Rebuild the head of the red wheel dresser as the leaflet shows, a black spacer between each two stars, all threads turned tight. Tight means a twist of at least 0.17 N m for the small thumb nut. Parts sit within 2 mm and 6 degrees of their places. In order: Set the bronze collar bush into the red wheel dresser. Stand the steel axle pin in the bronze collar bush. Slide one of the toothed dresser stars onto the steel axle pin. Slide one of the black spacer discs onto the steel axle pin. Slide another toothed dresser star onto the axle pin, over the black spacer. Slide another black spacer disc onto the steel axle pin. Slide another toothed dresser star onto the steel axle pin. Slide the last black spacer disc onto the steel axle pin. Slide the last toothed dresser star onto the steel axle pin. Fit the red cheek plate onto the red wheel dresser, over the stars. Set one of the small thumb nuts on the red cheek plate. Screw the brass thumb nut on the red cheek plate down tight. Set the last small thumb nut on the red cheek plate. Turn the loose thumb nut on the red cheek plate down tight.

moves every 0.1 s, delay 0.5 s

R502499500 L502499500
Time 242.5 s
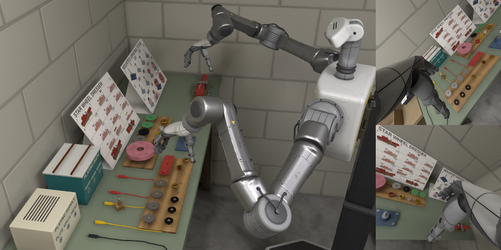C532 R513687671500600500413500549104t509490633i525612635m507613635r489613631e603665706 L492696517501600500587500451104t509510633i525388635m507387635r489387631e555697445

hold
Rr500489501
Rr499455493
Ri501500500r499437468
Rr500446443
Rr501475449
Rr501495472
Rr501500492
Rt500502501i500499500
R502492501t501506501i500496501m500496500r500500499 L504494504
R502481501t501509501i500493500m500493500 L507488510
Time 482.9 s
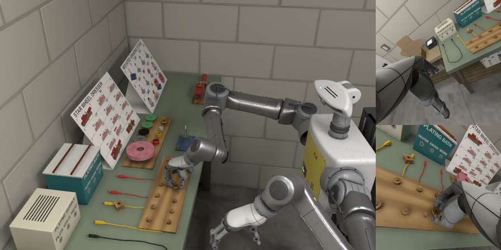C532 R488764557500600499413500549018t515531634i526566635m507565635r489544566e532704631 L535721446500600501600500502104t509510633i525388635m507387635r489387631e616715393

R504462517t500509498m500495498
R504458526t500510498i499494499r500501499
R504457532t500511497i499494498r500501499
R503465541500499500500t500511497e520480533
R502475548501497499500t500511497
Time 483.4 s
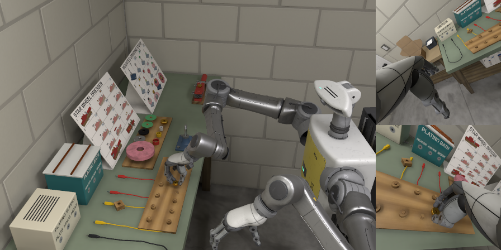C532 R488758557500600499413500549017t515532634i526566635m507564636r489545562e533700632 L535721446500600501600500502104t509510633i525388635m507387635r489387631e616715393

R500485553501496499500t500511497
R499493555500495500500t500511497
R499498556500496500500t500511497
R499499556500496500500t500511497e532502539
R499498556500496500500t500511497
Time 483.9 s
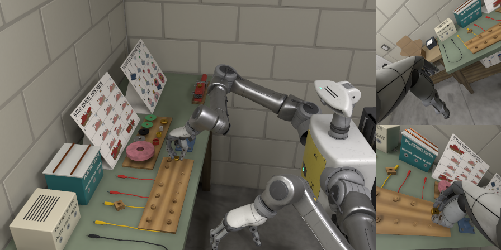C532 R489738574499600499412500548016t515532634i526565635m507563635r489546560e541689645 L535721446500600501600500502104t509510633i525388635m507387635r489387631e616715393

R500499556500496500500t500511497
R500499556500496500500t500511497
R500500556500496500500t500511497
R501500556500496500500t500511497
R503499555500495501500t500511497e536500521
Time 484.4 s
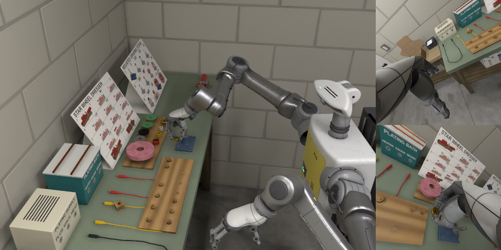C532 R488735603500600500408500540016t515532634i526565635m507563635r489546560e556689669 L535721446500600501600500502104t509510633i525388635m507387635r489387631e616715393

R505498555500496501500t500511497e536497518
R506499555500496500500t500511497
R507499555500496500500t500511497
R508499555500496500500t500511497
R509499555501496501500t499511497
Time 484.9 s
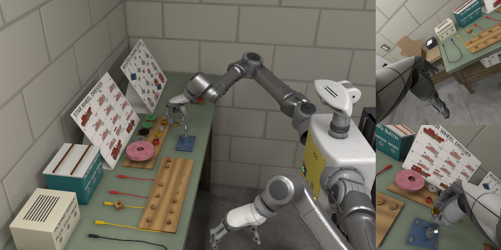C532 R487735633500600500405500533016t516532634i526565635m507563635r489546560e576691685 L535721446500600501600500502104t509510633i525388635m507387635r489387631e616715393

R510499554501496501500t499511497
R512499553500496500500t499511497
R513499553500496500500t499511497
R514499553500496500500t499511497
R516499553500496500500t499511497
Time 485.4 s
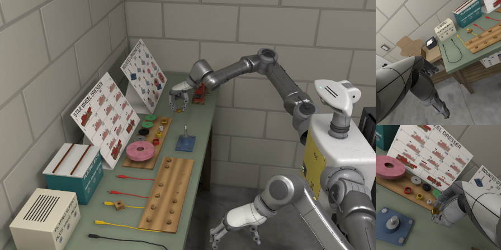C532 R490735663500600500403500525016t516532634i526565635m507563635r489546560e595690694 L535721446500600501600500502104t509510633i525388635m507387635r489387631e616715393

R517499553500496501500t499511497
R517498553500497501500t499511497
R518498552500497500500t499511497
R519499551501496500500t499511497
R519499551501496500500t499511497
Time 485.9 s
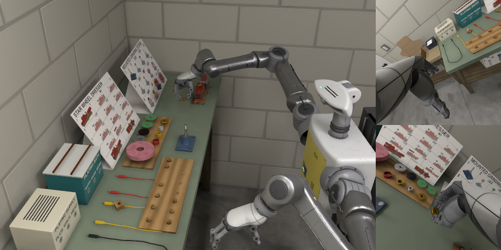C532 R496735692500600500401500517016t516532634i526565635m507563635r489546560e608689697 L535720446500600501600500502104t509510633i525388635m507387635r489387631e616715393

R520499552501496500500t499511497
R520498552500496500500t499511497
R519498551500496500500t499511497
R518499551501496500500t499511497e476505498
R518500550501497499500t499511497
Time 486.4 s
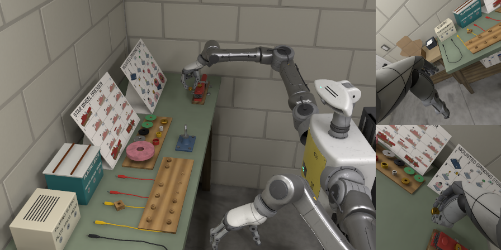C532 R504736720499600499400500510016t516532634i526565635m507563635r489546560e615688698 L535720446500600500600500502104t509510633i525388635m507387635r489387631e616715393

R516504544501497500500t499511497
R514512537501497500500t499511497
R510518522t499511497
R505520508t499511497
R503513501t499511497
